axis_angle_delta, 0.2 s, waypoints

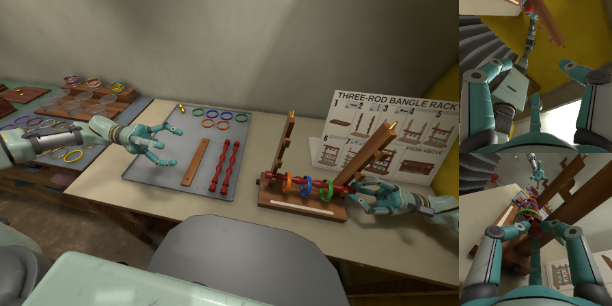R 421 -297 108, 2 100 5, 97 -3 26, 20, tips 0 -18 146, 15 9 146, -15 9 146. L 381 246 222, -9 -100 1, 98 -9 19, 85, tips 0 50 146, 44 -25 147, -44 -25 147. Base. Head 12 48. Camera 101 16 555, 65 14 -75, 21 -98 0

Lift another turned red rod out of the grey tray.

right position: 0.0 0.0 0.0; rotation: 1.00 0.06 -0.07 0.1; gripper: 0.7; thumb: 0.0 -0.1 0.0; index: -0.1 0.0 0.0; middle: 0.1 0.0 0.0
left position: 0.0 0.0 0.0; gripper: 6.4; thumb: 0.0 -1.2 0.0; index: -1.0 0.6 0.0; middle: 1.0 0.6 0.0
base: 0.0 0.0 0.0
head: -0.1 0.0
